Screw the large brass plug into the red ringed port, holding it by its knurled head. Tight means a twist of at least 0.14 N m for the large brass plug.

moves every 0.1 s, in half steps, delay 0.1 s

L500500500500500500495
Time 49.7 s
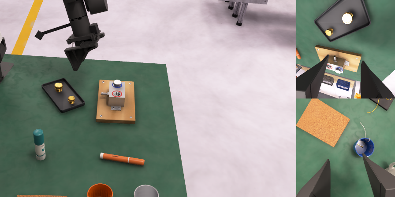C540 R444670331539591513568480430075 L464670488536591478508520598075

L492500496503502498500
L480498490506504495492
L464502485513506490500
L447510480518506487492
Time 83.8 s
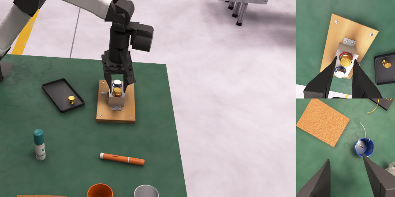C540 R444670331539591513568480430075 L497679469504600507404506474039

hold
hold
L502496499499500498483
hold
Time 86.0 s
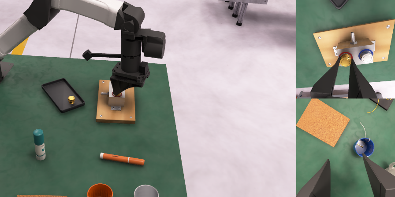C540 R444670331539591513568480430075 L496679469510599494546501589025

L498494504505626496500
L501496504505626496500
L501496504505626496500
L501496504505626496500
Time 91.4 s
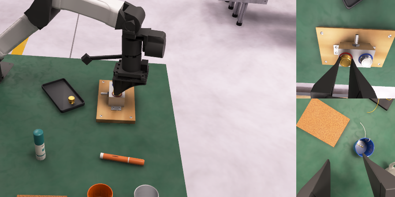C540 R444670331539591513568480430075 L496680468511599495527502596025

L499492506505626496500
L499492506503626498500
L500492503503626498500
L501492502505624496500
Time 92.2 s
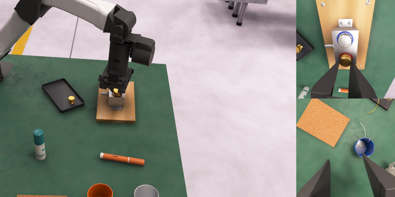C540 R444670331539591513568480430075 L496679469501600492597498476025

L502494503503558498500
hold
hold
L502496503499474498500
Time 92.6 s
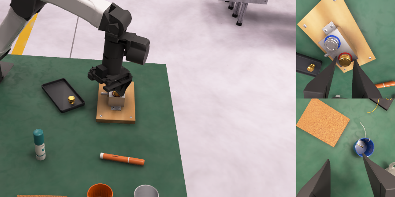C540 R444670331539591513568480430075 L496679470498600494577498436039

L504496499494430499500
L507496500493394498500
L506500501493378500500
L501504502494374502500
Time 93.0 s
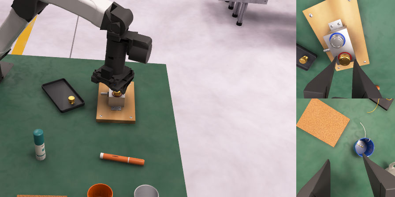C540 R444670331539591513568480430075 L497678469502600491594495467039

L502506499494374502500
L502504499494374502500
L503502500493374500500
L503500500493374500500
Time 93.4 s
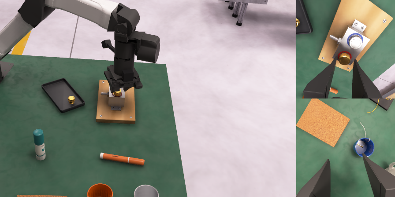C540 R444670331539591513568480430075 L497679470508599491588497547039

L502502499493374500500
L502502499494374502500
L503502500494376502500
L503502500493376500500
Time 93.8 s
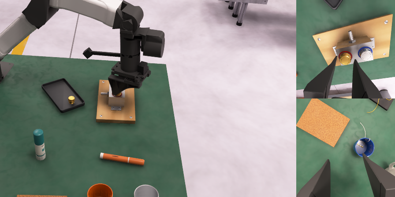C540 R444670331539591513568480430075 L496679469513599497515501599039

L501504502493374500500
L500502503494374502500
L502496503493374500500
L502492503494376499500
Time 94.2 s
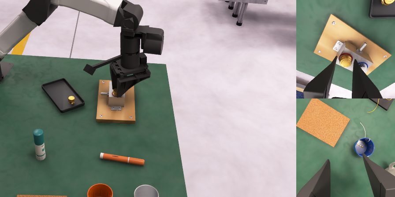C540 R444670331539591513568480430075 L497680469511599503438504578039

L500492503494376499500
L501494502494374499500
L500498500493374500500
L500498503496398501500
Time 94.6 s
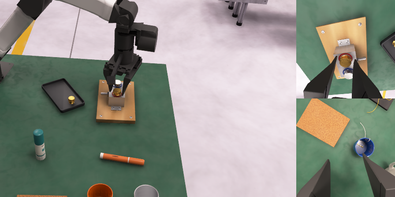C540 R444670331539591513568480430075 L497679469507600507401506509039

L499498506497442500500
hold
hold
hold
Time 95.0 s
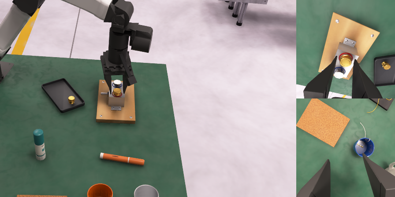C540 R444670331539591513568480430075 L497679470504600507404505473039

L499494498500500500483
hold
L502494499
L502494499499500498495
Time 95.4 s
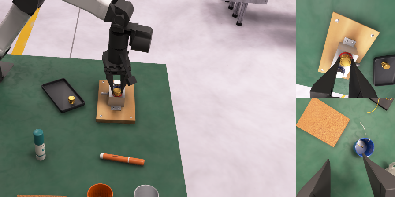C540 R444670331539591513568480430075 L497680470503600507404505473025

hold
L499496496500502500495
L502496496502526499500
L507496500502568496500
L506496495505606496500
L506496491505624496500
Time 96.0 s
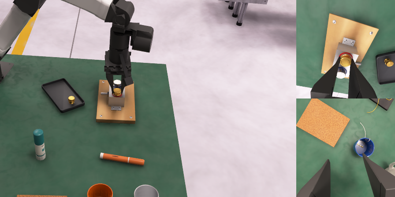C540 R444670331539591513568480430075 L497680470506600507400506499025

L505496494505626496500
L504496495504626495500
L502494496504626495500
L503496498505626496500
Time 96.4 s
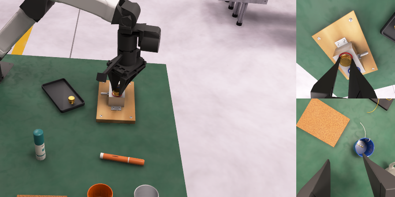C540 R444670331539591513568480430075 L497680469512599503431506572025

L502496499505626496500
L502494499505626496500
L500494500505626496500
L498494501506626498500
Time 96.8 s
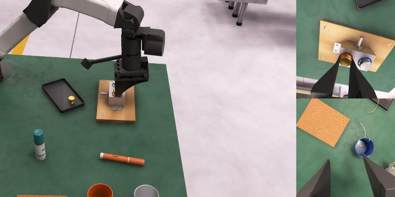C540 R444670331539591513568480430075 L496680468513599497496503600025

L498494504506626498500
L498492504506626498500
L498494504506626498500
L499494506505626496500
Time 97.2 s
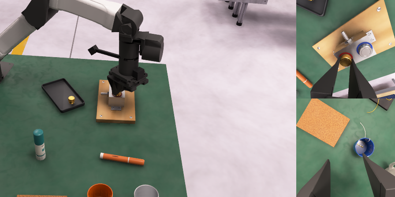C540 R444670331539591513568480430075 L496680468509599492570499571025

L499494506505626496500
L501494504505626496500
L502494506506624498500
L503494508508624497500
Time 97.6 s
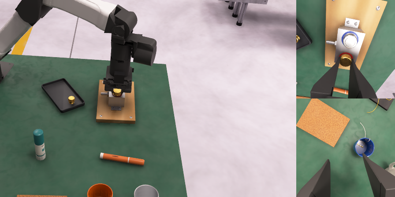C540 R444670331539591513568480430075 L496680469502600490599497487025

L504496509505600496514
L504496505503558498500
L502496503502522499500
hold
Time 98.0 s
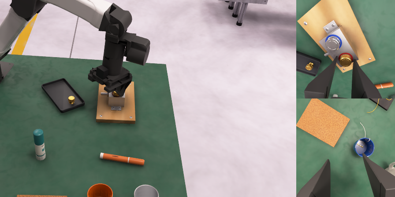C540 R444670331539591513568480430075 L496680470498600493578498437039

L502494503499476498500
L505496496496432498500
L506496498494394499500
L506502501493378500500
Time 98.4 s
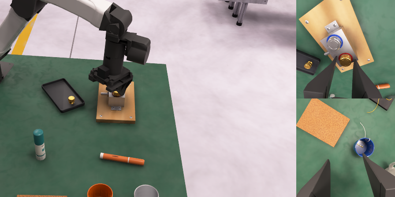C540 R444670331539591513568480430075 L496679469499600492587497451039

L503504500494376502500
L502504499494374502500
L503502500494374502500
L501502502494374502500
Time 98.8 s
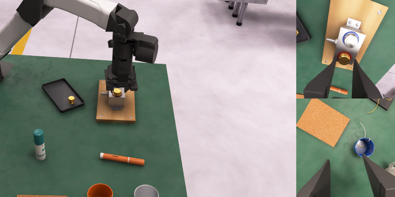C540 R444670331539591512568480430075 L497679469506599490596497529039

L503502500493376500500
L502502499493374500500
L503502500494376502500
L503502500494376502500
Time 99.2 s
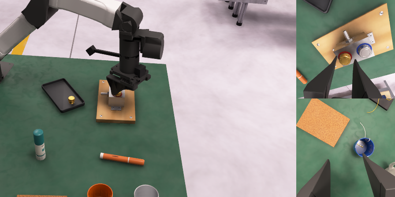C540 R444670331539591513568480430075 L496679469513599495535501594039

L503502500494374502500
L501502502493374500500
L501500502493374500500
L501494502494374499500
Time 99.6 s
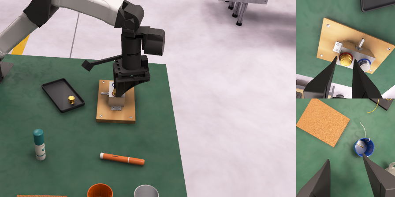C540 R444670331539591513568480430075 L497680469512599501456504590039

L504492502494374499500
L502494503494374499500
L501496504494374499500
L498496501493376500500
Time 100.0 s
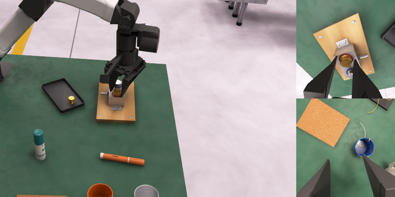C540 R444670331539591513568480430075 L497680469508599506404506529039

L500496503496400501500
L501498504497442500500
hold
L497496500500496500500
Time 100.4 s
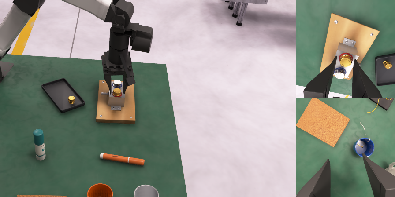C540 R444670331539591513568480430075 L497680469504600507403506475039

hold
hold
L502494499500500497483
hold
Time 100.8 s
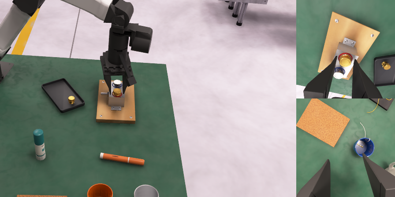C540 R444670331539591513568480430075 L496680470503600507404505474039

hold
L499494498499500498494
hold
hold
L500496497502524499500
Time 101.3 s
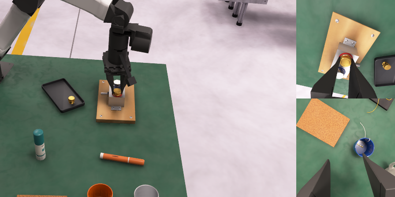C540 R444670331539591513568480430075 L497680470504600507404505474025

L506496498503566498500
L506496495505604496500
L506496491503620498500
L503496490502624496500
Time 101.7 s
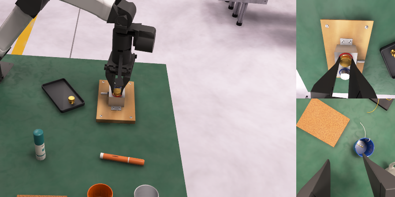C540 R444670331539591513568480430075 L497680469508599507404506528025

L504494495502624496500
L504494495504624495500
L503494498505624496500
L503494498505622496500
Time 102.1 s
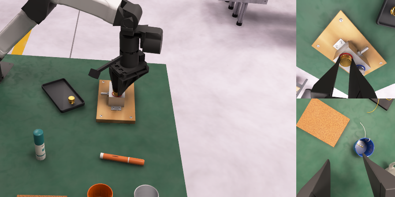C540 R444670331539591513568480430075 L497680469512599502445505583025

L503492500505622496500
L501492502505620496500
L500492503505622496500
L500492503505622496500
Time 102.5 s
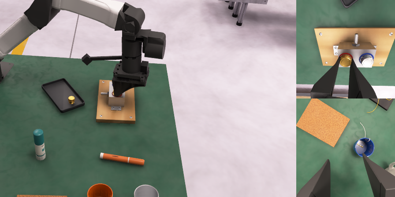C540 R444670331539591513568480430075 L496680468511599495531501595025

L498492504503622498500
L499492506503622498500
L498492504505622496500
L501492504505622496500
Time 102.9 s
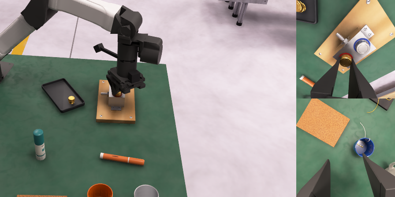C540 R444670331539591513568480430075 L496680469506599491589498545025

L499494506505622496500
L501494504503598498514
L502494503500556497500
L501494502
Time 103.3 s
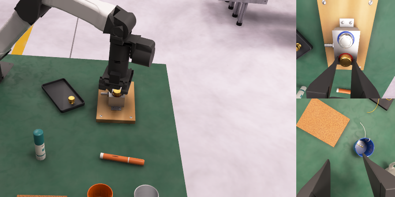C540 R444670331539591513568480430075 L496680469502600491599497484039

hold
L500496503500478500500
L505496504497436500500
L508496501496400498500
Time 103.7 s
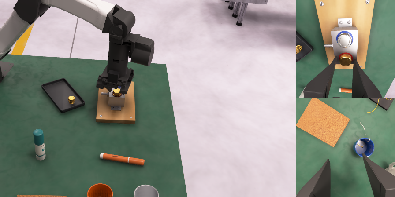C540 R444670331539591513568480430075 L496679469503600491600497498039

L507500502494384499500
L504504502494382502500
L503504500494382502500
L503502500494382502500
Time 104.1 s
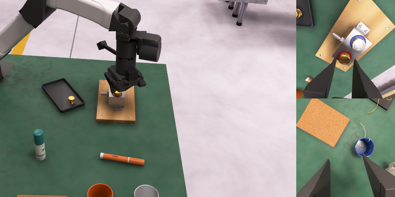C540 R444670331539591513568480430075 L497679470510599492573498568039

L500500500494384502500
L503500500496406501500
L503502500497446500500
hold
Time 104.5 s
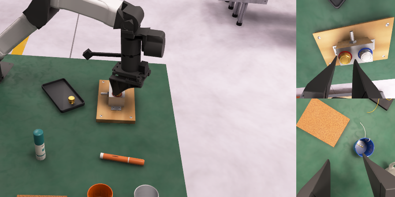C540 R444670331539591513568480430075 L497679469513599496522501597039

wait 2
L500504503501500502500
L498504501502502503500
L497506502
L498506504501500502481
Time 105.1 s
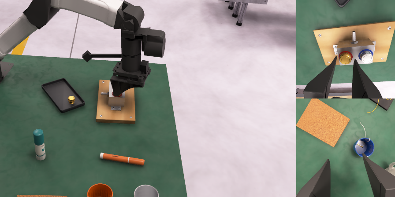C540 R444670331539591513568480430075 L497679469513599496522501598039

hold
hold
hold
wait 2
L498504504503500500490
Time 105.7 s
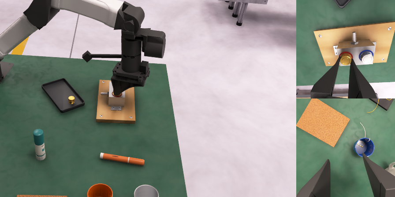C540 R444670331539591513568480430075 L497679469512599496522502598025

hold
L499506506501502502500
L498506504501518502500
L496504498503536500500
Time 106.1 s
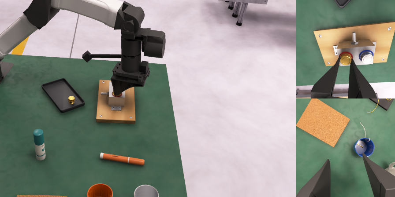C540 R444670331539591513568480430075 L497679469512599495523502597025

L497504502503544500500
L497504502503546500500
L498504504503546500500
L498504504503546500500
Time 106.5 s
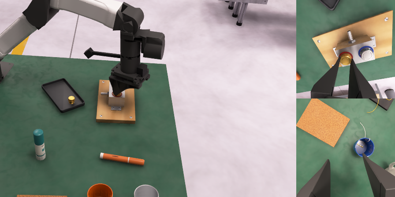C540 R444670331539591513568480430075 L496679468511599493548501588025

L500504503503548500500
L498504504503548500500
L498502504504548499500
L498504504504546499500
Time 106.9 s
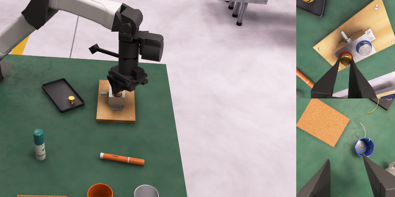C540 R444670331539591513568480430075 L496679468510599492572499570025

L500504503503538500500
L500504503503530500500
L500502503503524500500
L500500500500496500500
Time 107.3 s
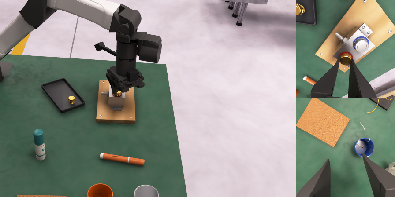C540 R444670331539591513568480430075 L496679468508599491583498556025

hold
hold
hold
hold
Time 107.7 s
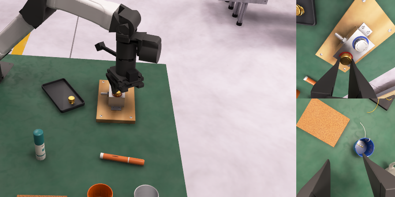C540 R444670331539591513568480430075 L496679468508599491583498556025

L500500497500514500500
L500500497500530500500
L500500500502544499500
L500500500502548499500
L502502499502550499500
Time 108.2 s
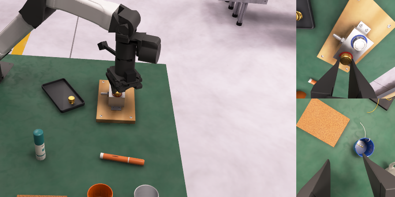C540 R444670331539591513568480430075 L496679468507599490591498541025

L503502498502552499500
L502502499503554498500
L503502498503552498500
L502502496502538499500
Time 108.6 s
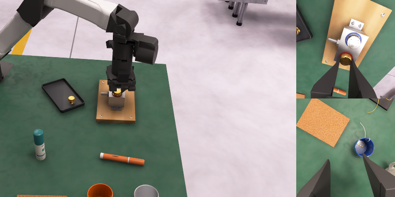C540 R444670331539591513568480430075 L496679469505599490598497518025

hold
hold
L504500495499512498517
hold
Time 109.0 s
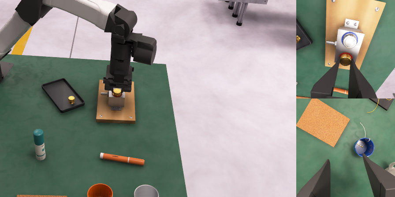C540 R444670331539591513568480430075 L496679469504600491600497507026

hold
hold
L499498496
L496486495
